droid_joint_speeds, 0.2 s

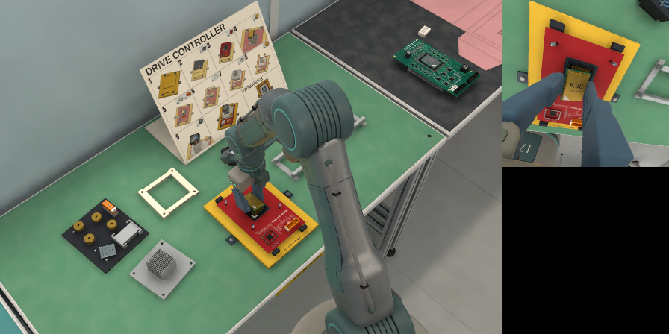R joints 12 34 114 -11 35 172, 503 -127 55, -5 -10 -99, 9 -99 9, 36. Torso joints 175. Base. Camera -120 407 1273, 46 -38 -80, -63 -78 1

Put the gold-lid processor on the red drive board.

[0.05, 0.12, -0.04, 0.09, -0.07, -0.11, 0.67, 0.000, 0.000, 0.000, 0.00]
